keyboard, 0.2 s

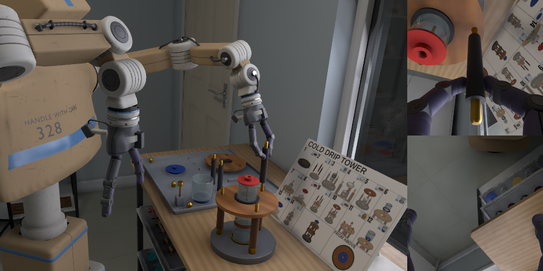R -144 368 692, 0 100 0, 28 0 96, 126, tips 0 -74 146, 0 74 147. L 202 407 1041, 31 91 -28, 67 0 74, 12, tips 0 15 144, 0 -14 145. Base. Camera 687, 2 33 95, 100 -5 0

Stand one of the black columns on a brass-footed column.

L> f5 x12
